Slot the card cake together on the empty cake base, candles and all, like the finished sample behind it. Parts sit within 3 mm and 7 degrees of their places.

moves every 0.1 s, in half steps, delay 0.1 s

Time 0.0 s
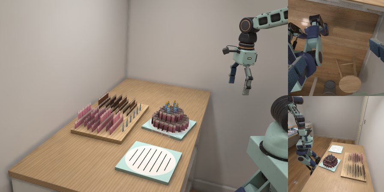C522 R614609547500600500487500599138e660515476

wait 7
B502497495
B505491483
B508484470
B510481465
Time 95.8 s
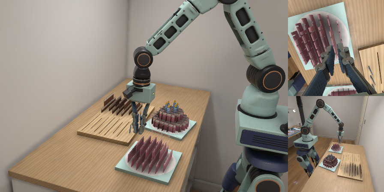C522 R505636493501600499406501533010e569506499

R456500592502498501500
R457500595
R458500593
R456502592502498501500
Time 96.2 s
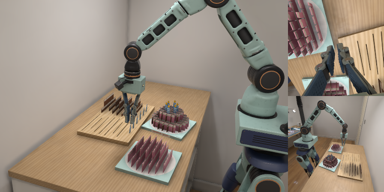C522 R495636513501600500405501532010e563510508

R456506592
R458512588
R463520582
R469528569502498501500
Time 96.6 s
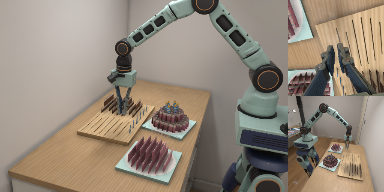C522 R486637533500600500405500531010e557517518

R477528544
R489524522
R496512507
hold
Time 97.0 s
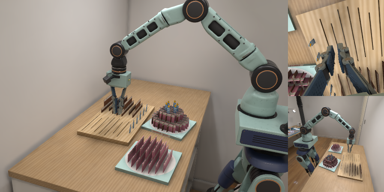C522 R481643543500600500405500530010e552525524

R500500500
hold
hold
B500497500
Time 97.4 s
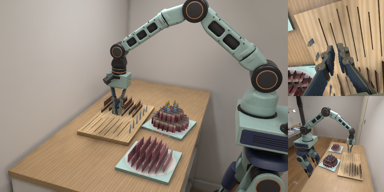C522 R481643543500600500405500530010e552525524

B500491500
B499485500
B499479500
B499475500
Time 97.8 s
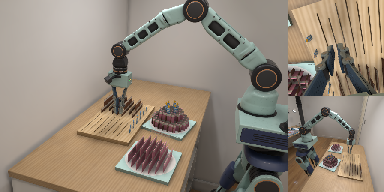C522 R482644548500600501405500530010e553525527

B498471500
B498468500
B498465500
B499464499
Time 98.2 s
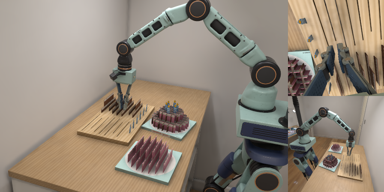C522 R487643562500600501405500530010e558525542

B498465499
B498467500
B498470500
B499473500
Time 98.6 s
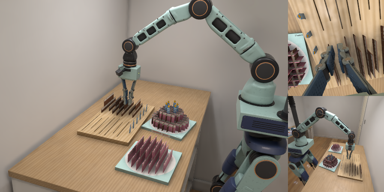C522 R492643576500600500405500530010e563525556

B499477500
B499482500
B500488500
B500494500
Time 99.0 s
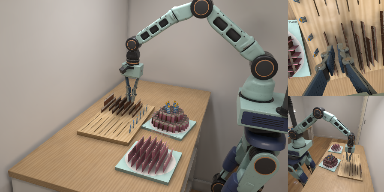C522 R495643584500600500405500530010e566525564

hold
hold
hold
hold
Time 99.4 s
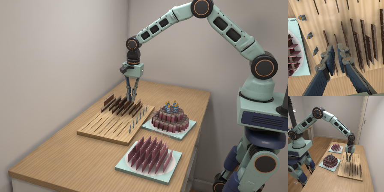C522 R495643584500600500405500530010e566525564

R500502497
R498504493
R498510493
R498518499
R500532500
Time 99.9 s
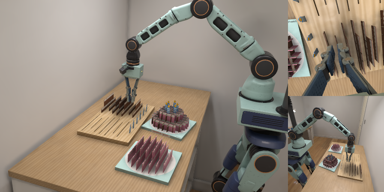C522 R494645583500600501405500530010e565526564

R500542500
R500550500
R500548500
R500536500
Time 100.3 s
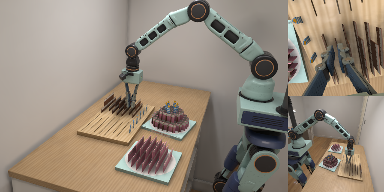C522 R494653583500600500405500530010e562530564

R500520500
R500510500
hold
hold
